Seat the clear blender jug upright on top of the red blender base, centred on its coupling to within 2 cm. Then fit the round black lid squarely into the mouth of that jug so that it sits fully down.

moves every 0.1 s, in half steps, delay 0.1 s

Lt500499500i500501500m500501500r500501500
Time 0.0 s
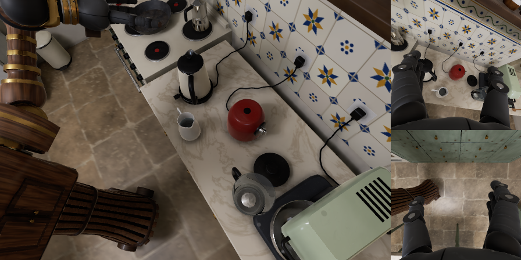C565 R402633152536590525557499418126t500425645i523574647m500574647r477574647e308623121 L455590373577551538557471423126t500576645i523426647m500426647r477426647e356594407

L506504499496500501500t500491500i500509500m500509500r500509500
L517512495489502502500t500488500i500512500m500512500r500512500
L532526490481504505500t500489500i500511500m500511500r500511500
L550540483468504506500t500491500i500511500m500511500r500511500
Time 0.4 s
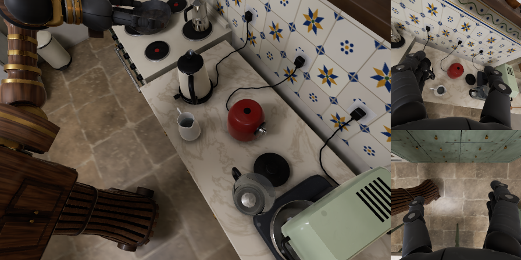C565 R402633152536590525557500418126t500425645i523574647m500574647r477574647e308623121 L459593372576556533557466425109t500565645i523438647m500438647r477438647e358595408

L561552477460504509500t500493500i500511500m500511500r500511500
L566562472453504511500t500494500i500511500m500511500r500511500
L565568468451504511500t500494500i500511500m500511500r500511500
L562570465451504511500t500493499i500511500m500511500r500511500
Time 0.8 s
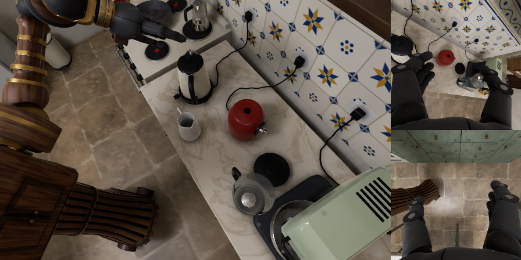C565 R402633152536590525557500418126t500425645i523574647m500574647r477574647e308623121 L473606366572569509558447438089t500558646i523451647m500451647r477451647e368599408

L558570464451504513500t500492499i500511500m500511500r500511500
L552570463451502513500t500491500i500511500m500511500r500511500
L546568460449500513500t500490500i500512500m500512500r500512500
L542568459449500513500t500490500i500512500m500512500r500512500
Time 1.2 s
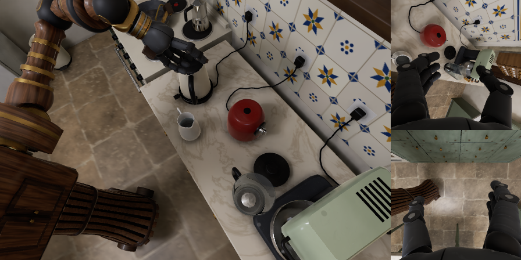C565 R402633152536590525557500418126t500425645i523574647m500574647r477574647e308622121 L485622357565573481563433461067t500549645i523464647m500464647r477464647e377608409

L538566458451498511500t500490500i500512500m500512500r500512500
L535564458451498511500t500491500i500506500m500506500r500506500
L531562457451496513500t500488500i500505500m500505500r500505500e527566499
L527560456451496513500t500488500e521560498
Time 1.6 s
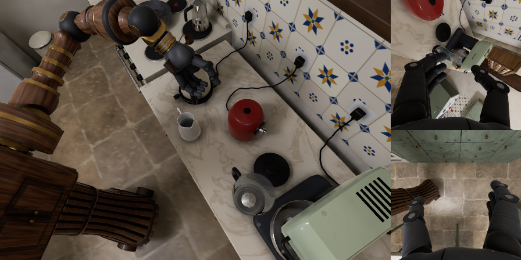C565 R402633152536590525557500418126t500425645i523574647m500574647r477574647e308622122 L492635348560568458569429485048t500539645i523474647m500474647r477474647e383619409

L524556458451496511500t500488500e509524498
L522550459451494509500t500496499i500504499m500504499r500504499e502514498
L517544463451492509500t500489497i500507498m500507498r500507498e504530499
L515542464449490509500t500496499i500502500m500502500r500502500
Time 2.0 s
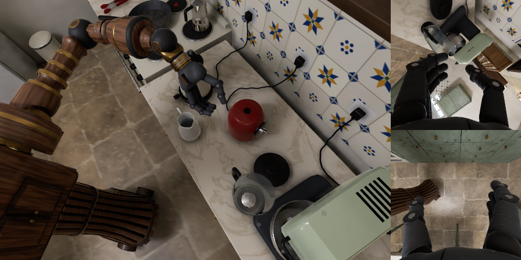C565 R402633152536590525557500418126t500425645i523574647m500574647r477574647e308623121 L497648337557550435575437518031t500528645i523479646m500479646r477479646e386629409

L513540466449490509500t500491498i500503499m500503499r500503499
L511536465450488507500t500501501i500496501m500496501r500496501
L510530469452486507500
L507526473452486507500i500497501m500497501r500497501
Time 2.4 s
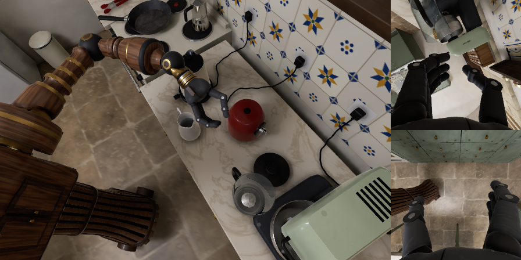C565 R402633152536590525557500418126t500425645i523574647m500574647r477574647e309623121 L500655331561529426576451543026t500523644i523479646m500479646r477479646e386641408

L505520474452484505500
L504518478454480506500
L503514482454480506500
L503512486454478506500
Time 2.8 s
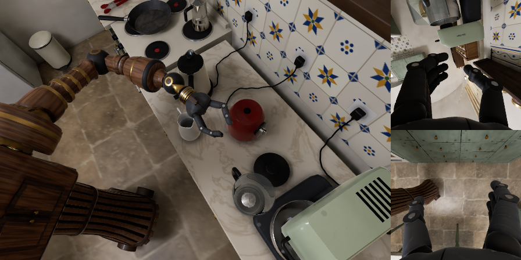C565 R402633152536590525557500418126t500425645i523574647m500574647r477574647e309623121 L502659326570506429570474567031t500525645i523477647m500477647r477477647e384657404

L500510488456476508500
L500506492455476510500
L497504493455474510500
L497504493457474510500
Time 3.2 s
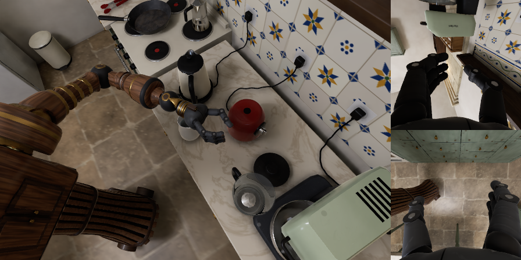C565 R402633152536590525557500418126t500425645i523574647m500574647r477574647e309623121 L502660324582488444557504582031t500525645i523477647m500477647r477477647e380672399

L495502495459474513500
L495500495461472515500
L495500493462472517500
L494502491461474521500
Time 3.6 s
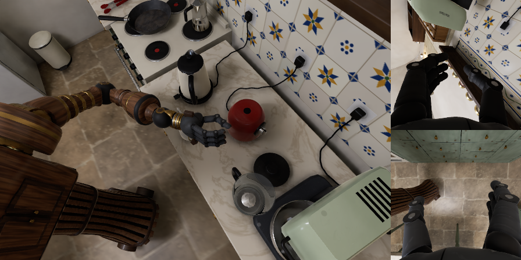C565 R402633152536590525557500418126t500425645i523574647m500574647r477574647e309624121 L502661323593482467537536586031t500525645i523477647m500477647r477477647e377688388

L494502489461476523500
L497502485461478525500
L499504482462480527500
L503506476464482530500
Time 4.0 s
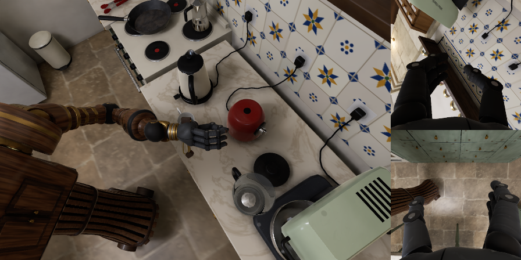C565 R402633152536590525557500418126t500425645i523574647m500574647r477574647e309624121 L501662321599493488514565575031t500525645i523477647m500477647r477477647e377702371

L508508471463484532500
L513512466463486534500
L518516459463488534500
L521520453465490536500
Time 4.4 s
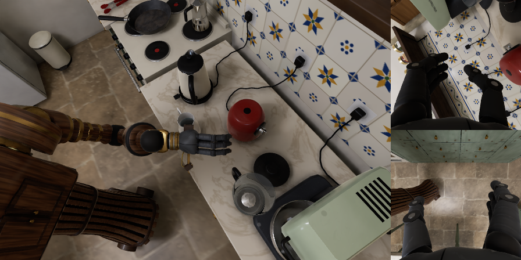C565 R402633152536590525557499418126t500425645i523574647m500574647r477574647e309624121 L503665314599515499488584554031t500525645i523477647m500477647r477477647e385710347

L521522445466490538500
L522524437466490538500
L520526428468490539500
L517526422472490541500
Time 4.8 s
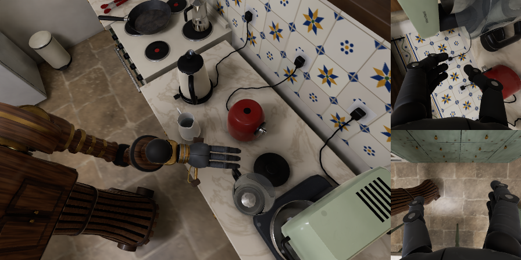C565 R402633152536590525557499418126t500425645i523574647m500574647r477574647e309624121 L509671299589545498457586526031t500525645i523477647m500477647r477477647e399707317

L513524421474490540500
L507520422479490537500
L502516437486492530500
L498508457492494521500
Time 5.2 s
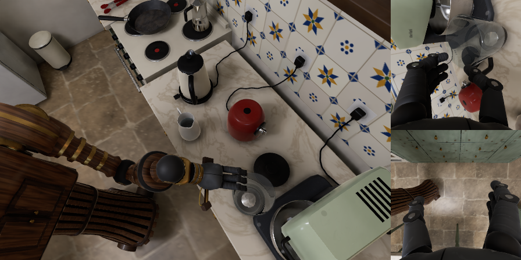C565 R402633152536590525557500418126t500425645i523574647m500574647r477574647e309624121 L510677283574567495434574509031t500525645i523477647m500477647r477477647e407698299

R498498502 L498504477494498511500
L500502492497500506500
hold
L500498502
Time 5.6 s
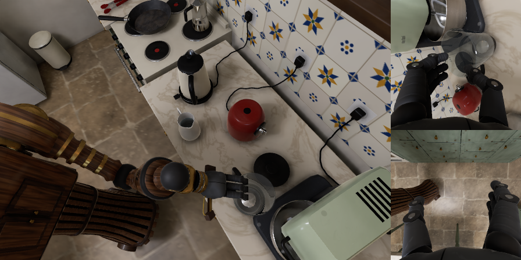C565 R402633152536590525557500418126t500425645i523574647m500574647r477574647e309624121 L510678280570571494429571506031t500525645i523477647m500477647r477477647e409696297

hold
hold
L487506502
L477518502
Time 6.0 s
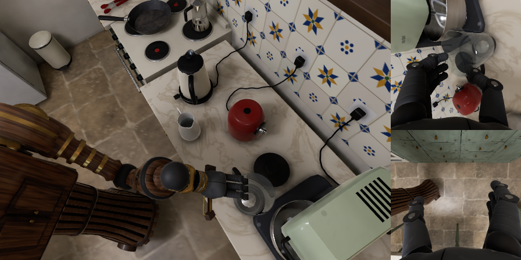C565 R402633152536590525557500418126t500425645i523574647m500574647r477574647e309624121 L509678280570571494429571506031t500525645i523477647m500477647r477477647e408696297

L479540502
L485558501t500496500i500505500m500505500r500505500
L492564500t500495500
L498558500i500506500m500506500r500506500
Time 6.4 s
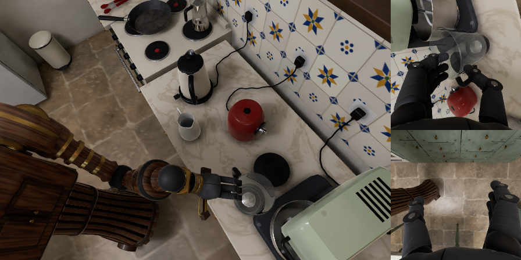C565 R402633152536590525557500418126t500425645i523574647m500574647r477574647e309624121 L506688280570571494429571506027t500524645i523479647m500479647r477479647e402701297

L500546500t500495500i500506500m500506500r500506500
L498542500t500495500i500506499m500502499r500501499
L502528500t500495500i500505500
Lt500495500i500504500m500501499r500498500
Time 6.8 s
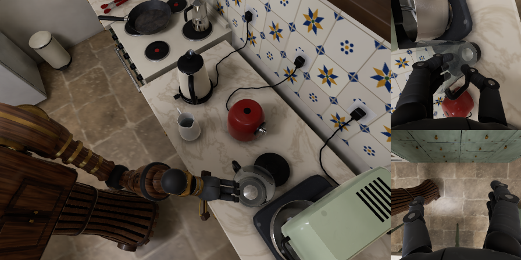C565 R402633152536590525557500418126t500425645i523574647m500574647r477574647e309624121 L506696280571570494430571506023t500518645i523486646m500477648r477483647e396704299

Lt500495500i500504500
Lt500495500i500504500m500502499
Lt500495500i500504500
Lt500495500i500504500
